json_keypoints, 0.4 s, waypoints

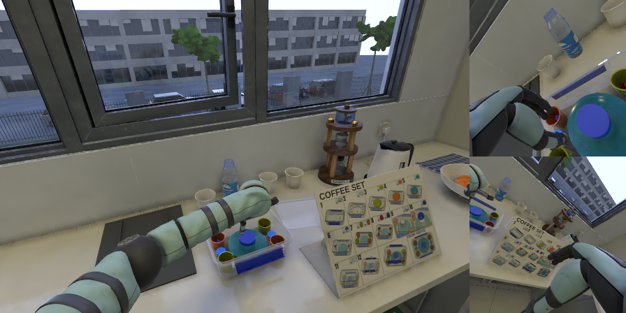R 502 -198 1181, 0 0 -100, 98 20 0, 81, tips 13 -10 103, 18 89 104, 3 90 105. L 647 260 882, 2 1 -100, -46 -89 -2, 34, tips 13 -16 105, 18 -63 106, 3 -62 105. Base. Camera 152 36 1393, 83 36 -43, 38 -92 -5
{"right": {"points": [502.3, -197.6, 1300.9, 453.0, -208.2, 1180.9, 551.5, -187.6, 1180.8], "thumb": [12.6, -10.4, 103.3], "index": [17.8, 89.0, 104.3], "middle": [3.4, 89.6, 105.3]}, "left": {"points": [644.6, 259.6, 1002.4, 634.8, 236.4, 882.0, 659.5, 284.4, 882.8], "thumb": [12.7, -16.0, 105.0], "index": [17.8, -63.0, 105.6], "middle": [3.0, -62.1, 105.2]}, "base": [0.0, 0.0, 0.000]}

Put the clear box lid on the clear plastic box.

{"right": {"points": [502.6, -198.6, 1300.6, 453.3, -209.0, 1180.7, 551.7, -188.4, 1180.6]}, "left": {"points": [644.8, 258.8, 1001.9, 634.9, 235.6, 881.5, 659.7, 283.9, 882.4], "thumb": [12.9, -16.3, 105.0], "index": [18.4, -62.9, 106.0], "middle": [3.0, -62.2, 105.1]}, "base": [39.5, -109.9, 0.189]}
